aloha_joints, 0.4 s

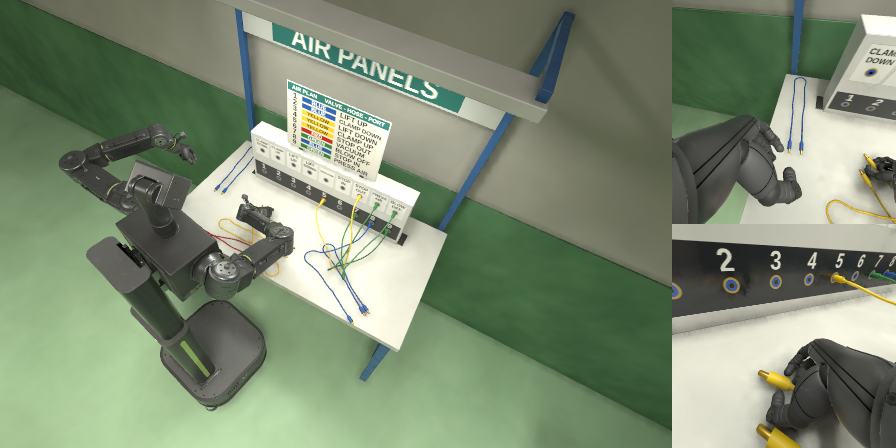R joints 66 -1 -108 77 22 -68 153, 529 126 801, 26 51 -82, 81 -58 -10, 14, tips 14 21 91, 14 58 92, 5 37 62, -8 34 55, -18 33 50. L joints 105 103 -96 128 86 -71 87, 393 368 1056, 10 -61 -78, -64 -64 42, 13, tips 14 -21 90, 14 -57 91, 5 -37 62, -8 -33 55, -18 -32 50. Torso joints 739. Base. Camera -159 -703 2212, 50 30 -81, 63 -77 10
[1.839, 1.801, -1.683, 2.242, 1.499, -1.243, 1.519, 0.16, 0.014, -0.021, 0.090, 0.014, -0.057, 0.091, 0.005, -0.037, 0.062, -0.008, -0.033, 0.055, -0.018, -0.032, 0.050, 1.155, -0.010, -1.891, 1.336, 0.378, -1.190, 2.669, 0.17, 0.014, 0.021, 0.091, 0.014, 0.058, 0.092, 0.005, 0.037, 0.062, -0.008, 0.034, 0.055, -0.018, 0.033, 0.050, 0.739, 0.000, 0.000, 0.000]

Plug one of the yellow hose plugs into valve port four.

[1.839, 1.801, -1.684, 2.240, 1.500, -1.242, 1.518, 0.16, 0.014, -0.021, 0.090, 0.014, -0.058, 0.091, 0.005, -0.036, 0.062, -0.008, -0.033, 0.055, -0.018, -0.032, 0.050, 1.153, -0.012, -1.891, 1.329, 0.380, -1.187, 2.665, 0.09, 0.014, 0.025, 0.091, 0.014, 0.052, 0.091, 0.005, 0.036, 0.062, -0.008, 0.034, 0.055, -0.018, 0.033, 0.050, 0.739, 0.000, 0.000, 0.000]
